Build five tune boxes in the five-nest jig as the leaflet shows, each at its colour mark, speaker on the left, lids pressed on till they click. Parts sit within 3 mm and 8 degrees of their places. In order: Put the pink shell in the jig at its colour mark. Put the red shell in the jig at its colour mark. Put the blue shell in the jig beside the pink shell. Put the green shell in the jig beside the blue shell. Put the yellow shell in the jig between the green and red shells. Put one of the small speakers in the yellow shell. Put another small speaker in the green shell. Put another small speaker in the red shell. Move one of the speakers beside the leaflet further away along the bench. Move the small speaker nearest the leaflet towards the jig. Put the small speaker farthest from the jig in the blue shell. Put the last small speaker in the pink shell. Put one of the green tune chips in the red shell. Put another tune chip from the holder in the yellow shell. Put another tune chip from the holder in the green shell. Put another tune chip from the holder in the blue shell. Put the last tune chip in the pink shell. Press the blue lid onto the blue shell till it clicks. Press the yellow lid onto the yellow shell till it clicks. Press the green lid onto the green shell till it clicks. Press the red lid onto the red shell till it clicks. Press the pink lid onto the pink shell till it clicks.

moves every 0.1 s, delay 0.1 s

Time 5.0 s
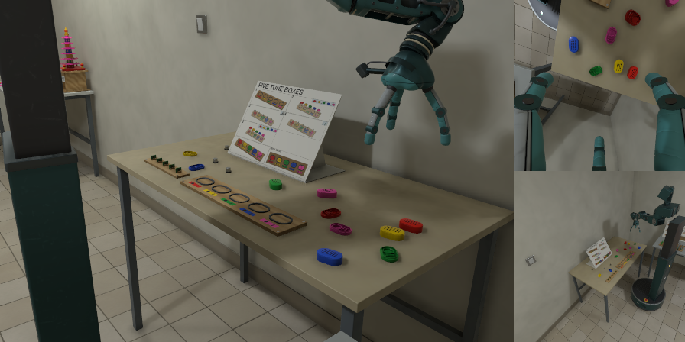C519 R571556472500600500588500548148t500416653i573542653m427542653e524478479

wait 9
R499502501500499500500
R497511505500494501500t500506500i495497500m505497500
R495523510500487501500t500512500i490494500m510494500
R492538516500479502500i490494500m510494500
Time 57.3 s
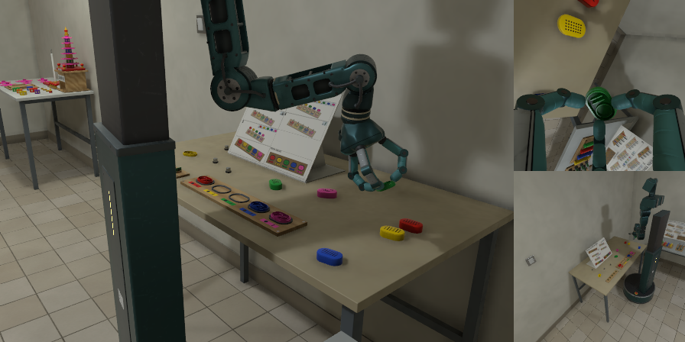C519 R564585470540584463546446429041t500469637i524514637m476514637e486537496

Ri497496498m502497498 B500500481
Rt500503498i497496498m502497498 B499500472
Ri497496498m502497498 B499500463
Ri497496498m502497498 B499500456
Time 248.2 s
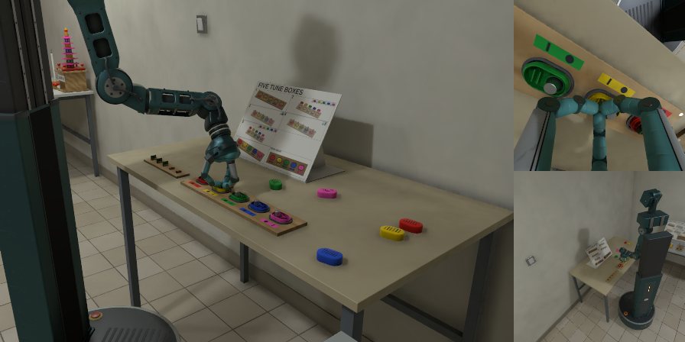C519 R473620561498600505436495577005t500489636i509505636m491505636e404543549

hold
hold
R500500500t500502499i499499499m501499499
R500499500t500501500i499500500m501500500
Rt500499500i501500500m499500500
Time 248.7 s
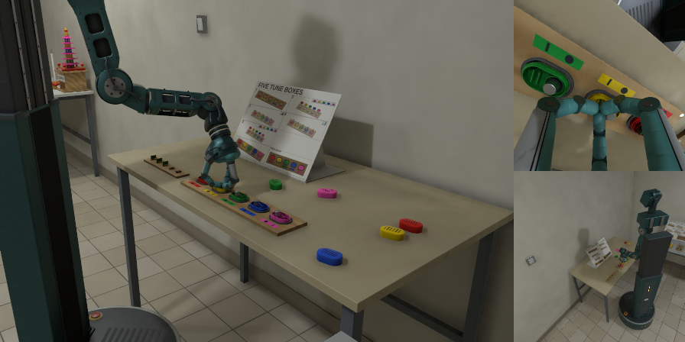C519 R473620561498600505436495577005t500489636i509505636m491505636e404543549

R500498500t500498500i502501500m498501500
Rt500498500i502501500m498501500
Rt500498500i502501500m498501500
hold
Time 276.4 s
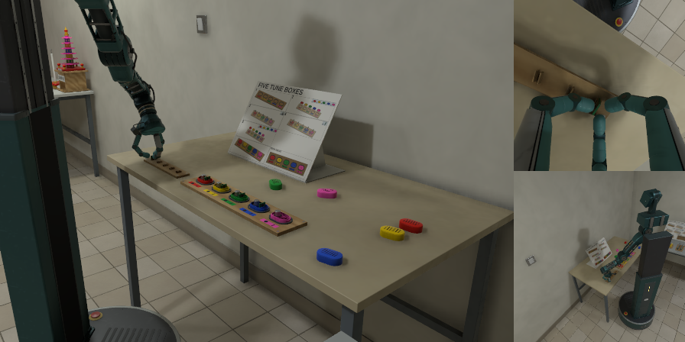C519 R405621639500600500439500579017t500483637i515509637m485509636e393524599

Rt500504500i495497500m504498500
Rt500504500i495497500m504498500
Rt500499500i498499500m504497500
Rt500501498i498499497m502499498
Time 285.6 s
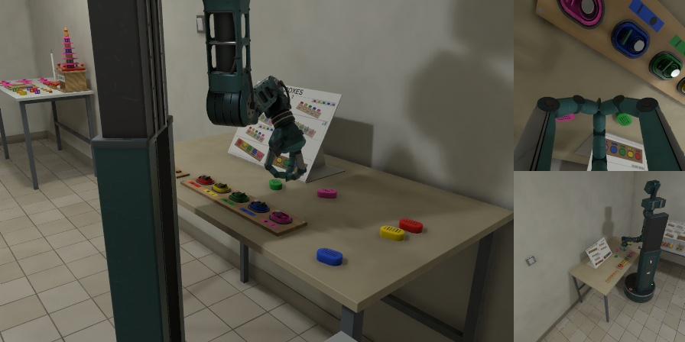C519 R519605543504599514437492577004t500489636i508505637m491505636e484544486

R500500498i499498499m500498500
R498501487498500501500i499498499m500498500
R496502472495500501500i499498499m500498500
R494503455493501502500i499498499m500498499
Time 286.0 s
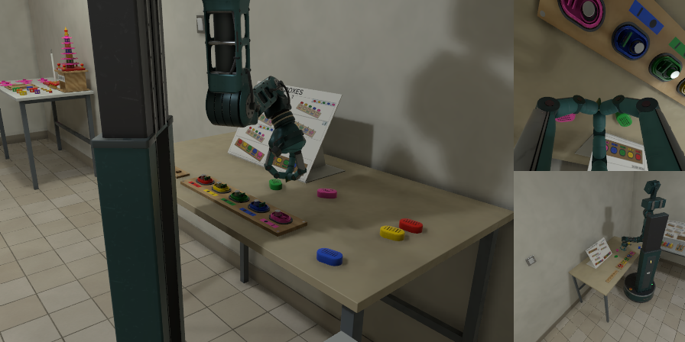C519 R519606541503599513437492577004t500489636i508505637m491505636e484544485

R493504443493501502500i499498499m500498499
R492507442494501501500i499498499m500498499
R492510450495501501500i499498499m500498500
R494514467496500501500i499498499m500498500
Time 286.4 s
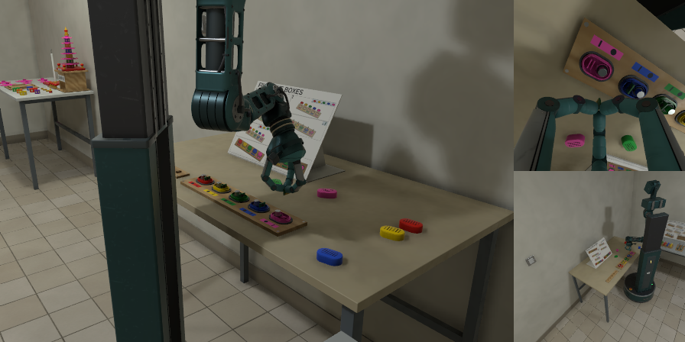C519 R516608519501600503438498579004t500489636i508505637m491505636e477543471

R497516482i499498499m500498500
R499511493i499498499m500498499
R500504498i499498499m500498499
Ri499498499m500498499
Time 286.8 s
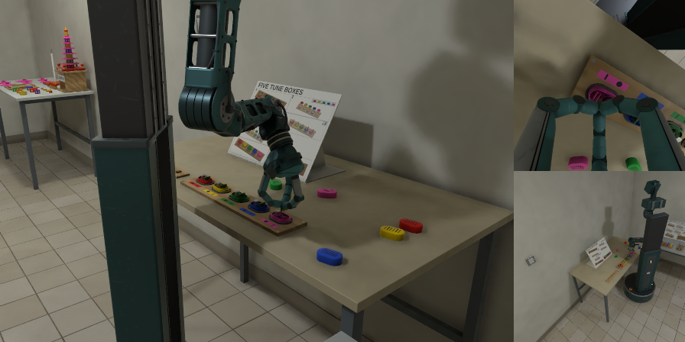C519 R514613509500600500438500579004t500489636i508505637m491505636e474541466

Ri499498499m500498500
Ri499498499m500498500
Ri499498499m500498500
Ri499498499m500498500
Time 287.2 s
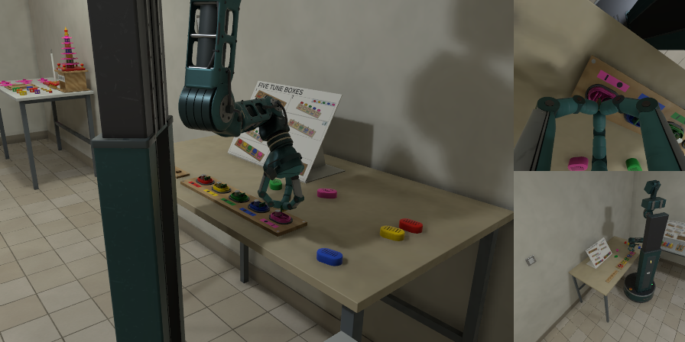C519 R514613509500600500438500579004t500489636i508505637m491505636e474541466

Ri499498499m500498499
Ri499498499m500498499
R500502500501501501500i499498499m500498499
R500505499502502502500i499498499m500498500
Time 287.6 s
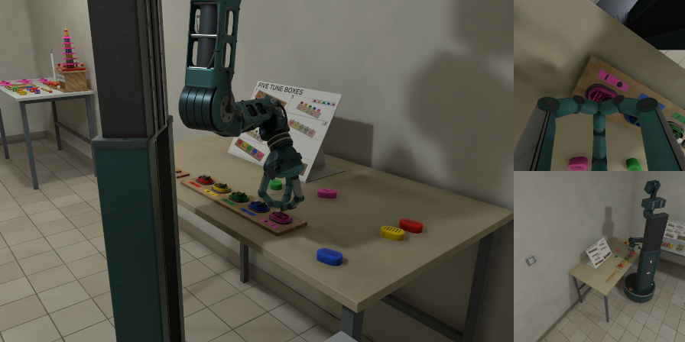C519 R514613509500600500438500579004t500489636i508505637m491505636e474541466

R500506499502502502500i499498499m500498500
R500507500502501501500i499498499m500498500
R501507500i499498499m500498499
R500506500i499498499m500498499
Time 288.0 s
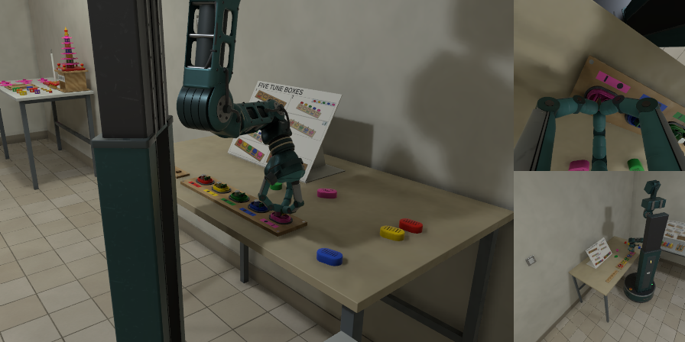C519 R514616509498600503440496580004t500489636i508505637m491505636e473541466

R500506500i499498499m500498499
R500506500i499498499m500498500
R500505500i499498499m500498500
R500503500i499498499m500498500
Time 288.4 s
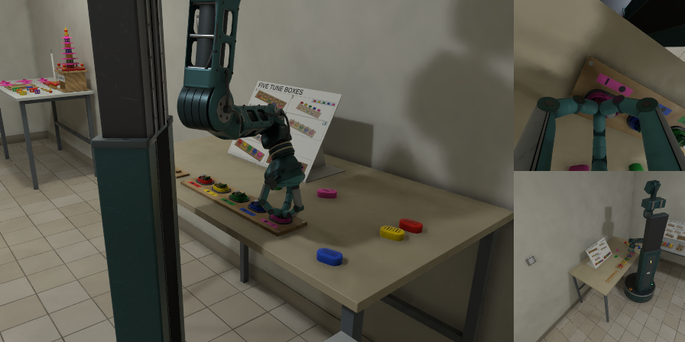C519 R514619509498600503440496580004t500489636i508505637m491505636e473541467

Ri499498499m500498499
Ri499498499m500498499
Ri499498499m500498500
Ri499498499m500498500
Rt500502498i500498499m500499500
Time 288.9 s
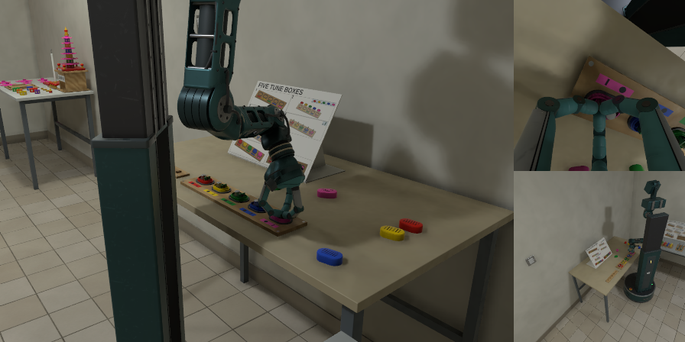C519 R514619509498600503440496580004t500489636i508505637m491505636e473542467

Rt500501500i500499500
R500499500t500499500i501500500m499500500
R500498500t500499500i501501500m499501500
Rt500498500i502501500m498501500
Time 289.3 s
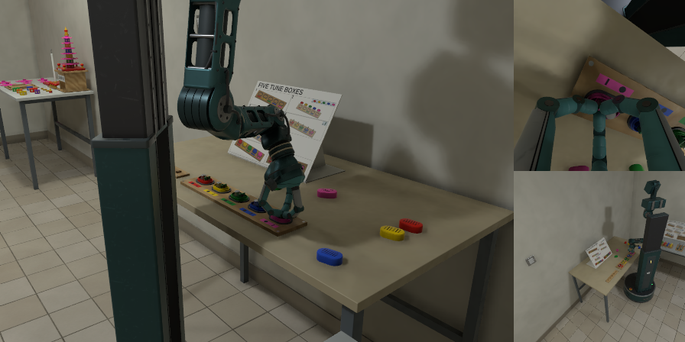C519 R514619509498600503440496580005t500488637i509505637m491505636e473542467

R500499500t500498500i503502500m497502500
Rt500497500
Rt500499500i503502500
hold
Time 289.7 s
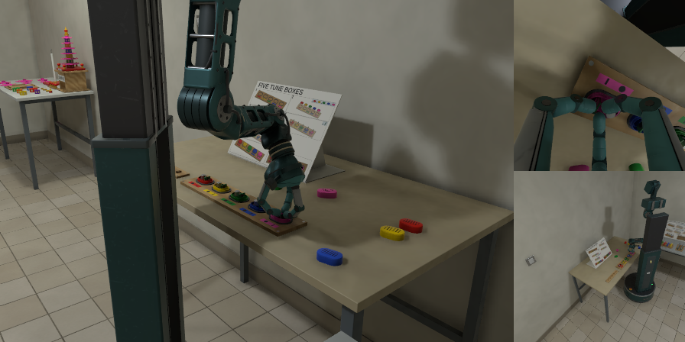C519 R514619509498600503440496580011t500485637i511507637m488507636e473541467

R500499500t500499499i503502500m498501500
R500497500t500493499i507504500m493504500
R500493500t500487500i511506500m488507500
R500488500t500483502i514508502m485509502
R501485499500501500500t500485505i514508505m486508505
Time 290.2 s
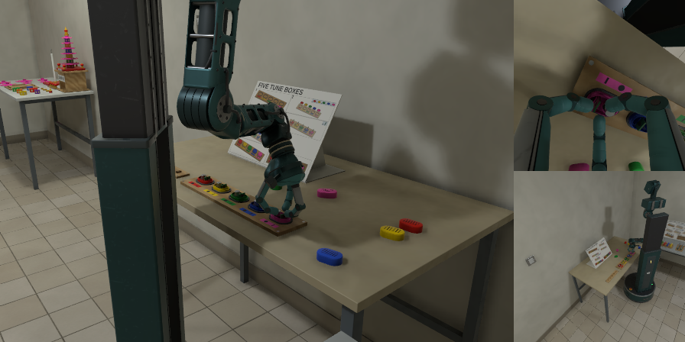C519 R514617509498600503440496580025t500479636i518510637m482510636e473541466

R503482496499506501500m491505505
R507480491499512501500t500496503
R514485481498521500500
R520492471497528500500
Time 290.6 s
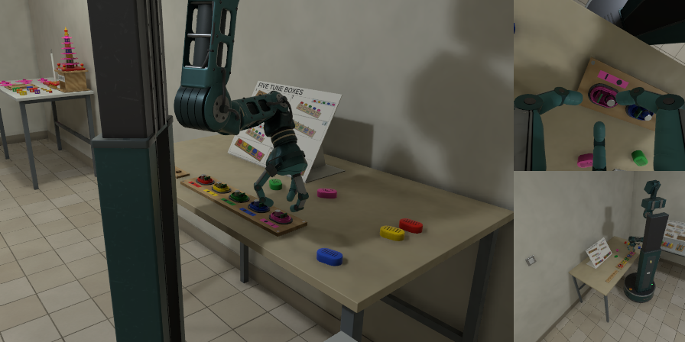C519 R516609507497600503447496585055t500464641i531518641m469518641e471541467

R522498467497531500500
R522502465497531500500
R522502463497531499500
R521501461497532499500
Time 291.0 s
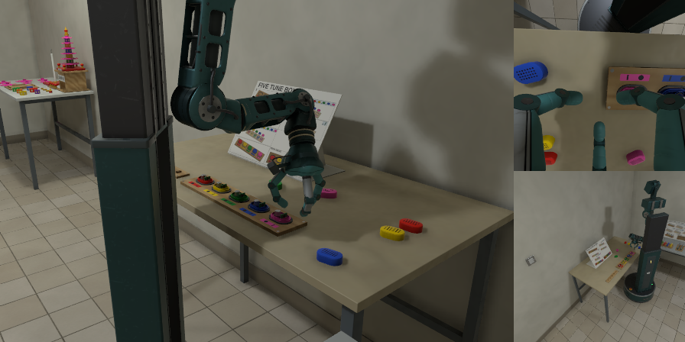C519 R524608494498600501488499599055t500464642i532518641m469518641e469542475

R521499459498532499500
R521498458498531499500
R519503460499528499500
R515510464499525499500
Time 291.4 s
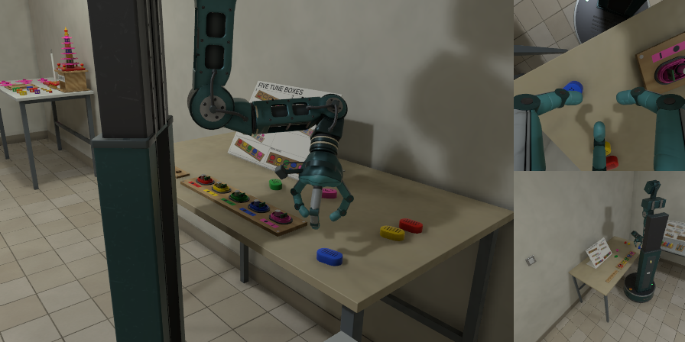C519 R533607477498600500534501594055t500464642i532518641m469518641e475544483

R510515475500518499500
R506515487500511499500
R502510495
hold
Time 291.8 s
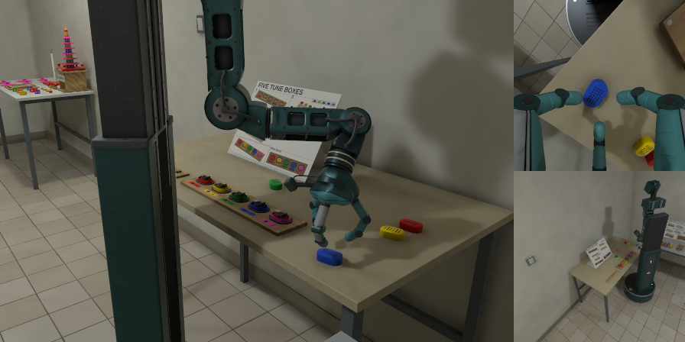C519 R538613465499600501558500581055t500464642i532518641m469518641e483544484

hold
hold
hold
R500505500500501500500
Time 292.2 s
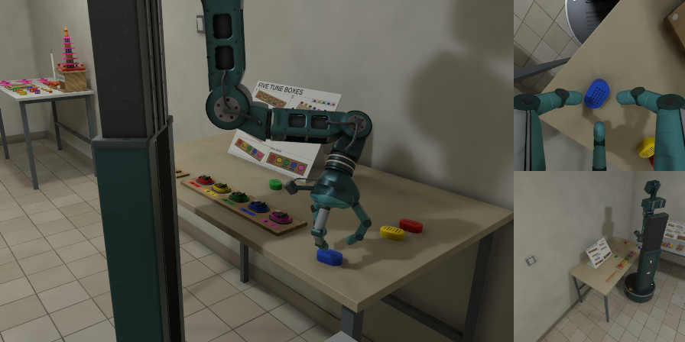C519 R538614465500600500559500581055t500464642i532518641m469518641e484544484

R499509500
R499512500
R500514500
R500513501
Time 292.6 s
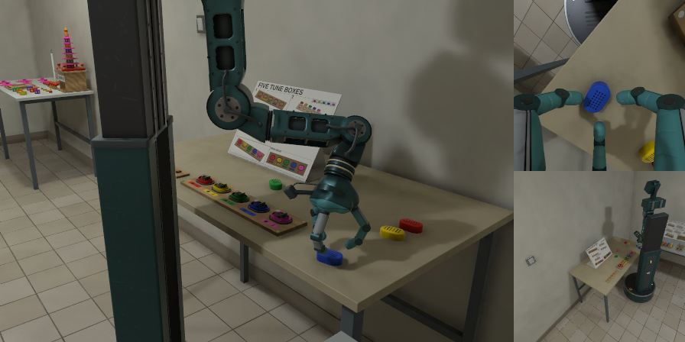C519 R538617465500600500560500580055t500464642i532518641m469518641e484544484

R500511501
R501509500
R501506500
R500503500
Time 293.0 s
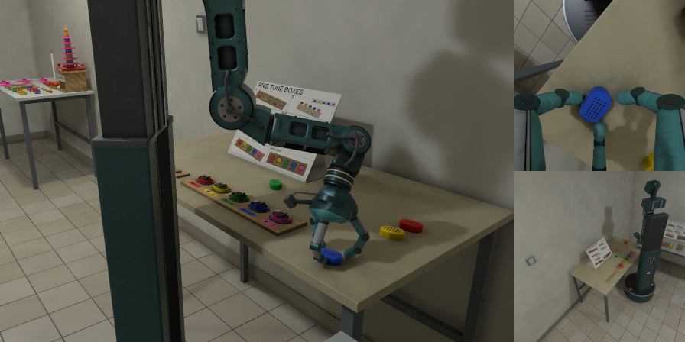C519 R538622465500600500559500580055t500464642i532518641m469518641e486544484

hold
hold
hold
Rt500505495i495497495m504498495
hold
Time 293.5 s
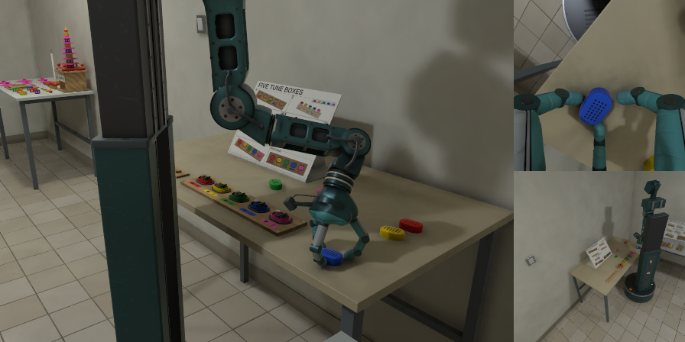C519 R538623465500600500560500580055t500464641i531518641m469518641e486544484

Rm504498496
Ri497498499m503498499
Ri495497500m505497500
Rt500501500
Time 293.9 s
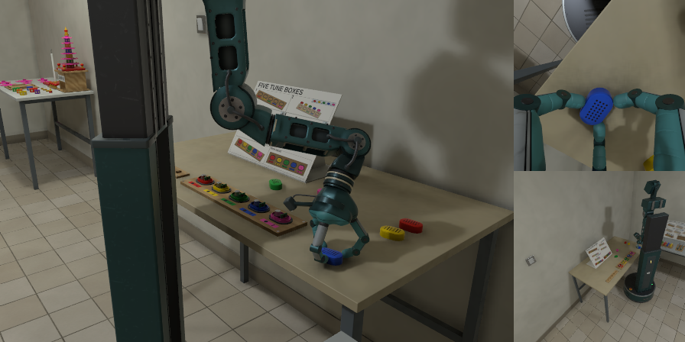C519 R538623465500600500560500580045t500469637i526515637m474515637e486544484

Rt500498502i499499499m501499499
Rt500501501i498499498m503498498
Rt500504499i495497496m505497496
Rt500506498i494496497m506496497
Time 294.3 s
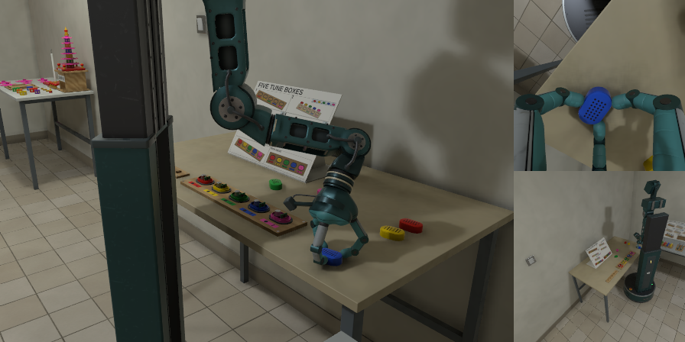C519 R538623465500600500560500580042t500467638i524514636m476514636e486544484

Ri495497497m505497497
Rt500507496i494496498m506496498
Ri495496498
Ri495496498
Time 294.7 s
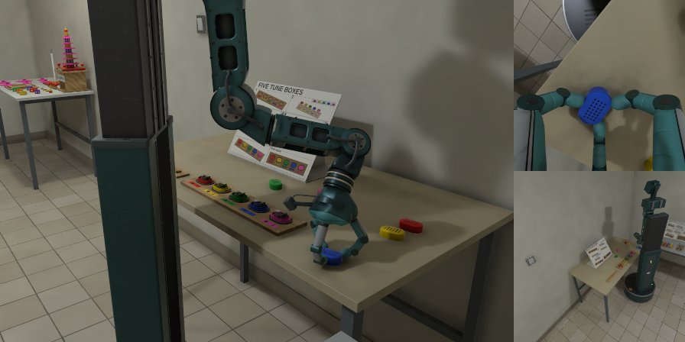C519 R538623465500600500560500580041t500468637i524514636m476514636e486544484

Rt500505497i495496497m506496497
R500498500i495495497m505495496
R500494500i495495497m505495496
R500490500i495495497m505495497
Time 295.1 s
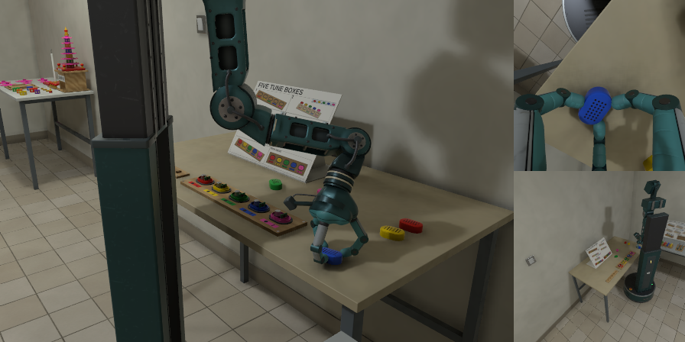C519 R538622465500600500560500580040t500469636i523514636m477514636e486544484

R500486500i495495497m505495497
R500482503500497500500i495495497m505495497
R501478508500491500500i495495497m505495497
R502477517500482500500i495495497m505495497
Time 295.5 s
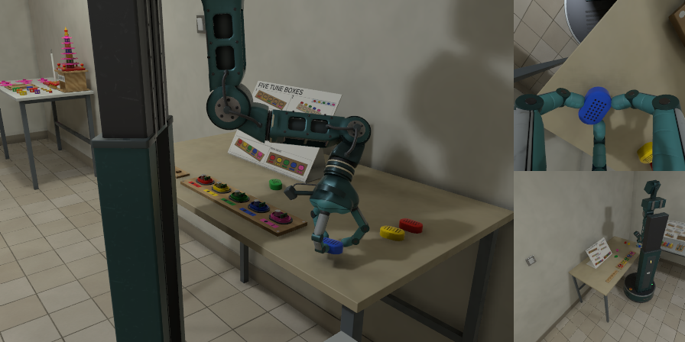C519 R538615466500600500557500582040t500468636i523514636m477514636e484544484

R503479527500473499500i495495497m505495497
R501485533501468499500i495495497m505495497
R498493534502467500500i495495497m505495497
R495499534502467500500i496495497m504495497
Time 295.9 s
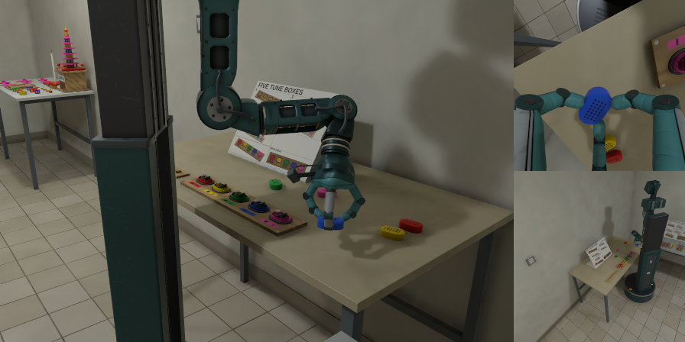C519 R539608478501600501520499598040t500468636i523514636m477514636e478544484

R492501533502466500500i496495497m504495497
R490501532502466500500i496494497m504495497
R489501531503467500500i496494497m504494497
R488501531503467500500i496494497m504494497
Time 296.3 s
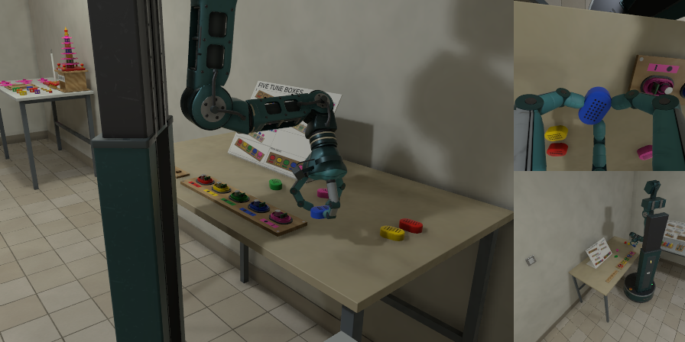C519 R535608492499600502470498595040t500468636i523514636m476514636e472543479

R487501531502467500500i496494497m504494497
R485500530502467500500i496494497m504494497
R484500528502466500500i496494497m504494497
R481500526502466500500i496494497m504494497
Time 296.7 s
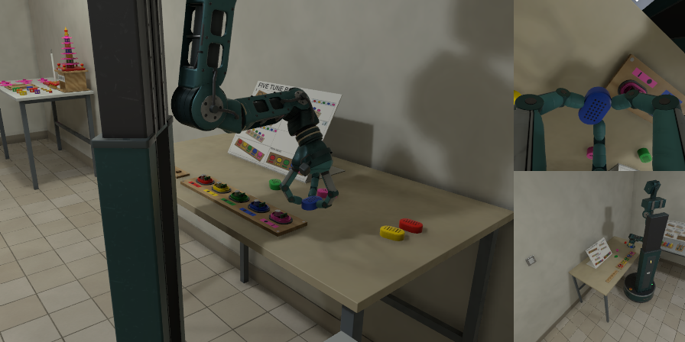C519 R529608505498600503429496570040t500468636i523514636m477514636e469542472

R479500525502467499500t500506497i496494497m504494497
R476500523502467499500i496494497m504494497
R475500521502467500500i496494497m504494497
R475501520501467500500t500505498i497494497m504494497
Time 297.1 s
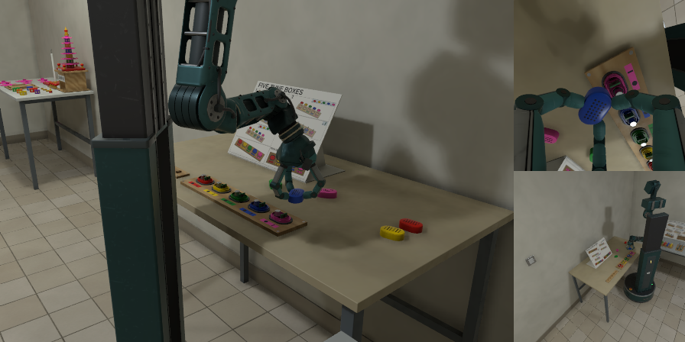C519 R520608515497600503404496527040t500469636i523514636m476514636e470540464

R474501519501466500500i497494497m503494497
R472499518501466500500i497494497m503494497
R471498516501467499500i497494497m503494497
R473500513501469499500i497494497m503494497
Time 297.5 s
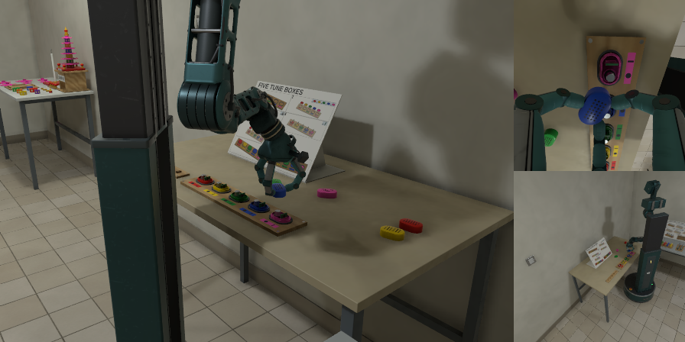C519 R508608523497600502403497477040t500469636i523514636m476514636e474539456

R477504510501471499500t500506498i497494498m503494498
R482508506500476499500i497494498m503494498
R488512502499483498500i497494498m503494498
R494510500500490499500i497494497m503494497
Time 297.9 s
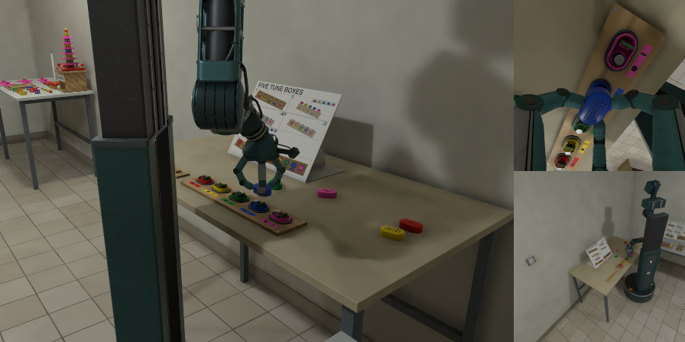C519 R499610527499600500419499441040t500469636i523514636m476514636e481538452

R498505500500496500500i497494497m503494497
Ri497494497m503494497
Ri497494497m503494497
R500500500i497494497m503494497
Ri497494497m503494497
